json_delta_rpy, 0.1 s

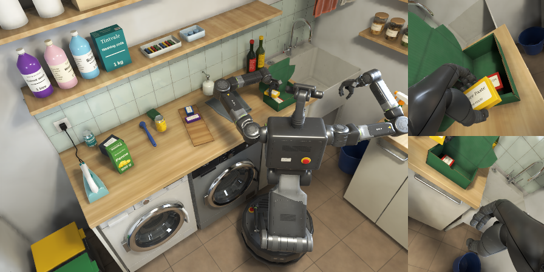R 413 -344 203, 0 0 -100, 81 58 0, 25, tips 15 27 125, 24 67 125, 6 67 125, -10 40 66, -22 39 60. L 526 77 131, -1 0 -100, -82 58 1, 49, tips 15 -14 124, 21 -78 125, 4 -78 125, -13 -78 122, -27 -75 109. Base. Camera -1115 263 1401, 69 13 -72, 12 -99 -8

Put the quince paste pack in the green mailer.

{"right": {"position": {"x": 0.3, "y": -0.1, "z": -0.1}}, "left": {"position": {"x": 15.9, "y": -17.1, "z": -1.3}, "rotation": {"roll": 0.0, "pitch": 0.1, "yaw": -1.8}, "grip": 0.36}}
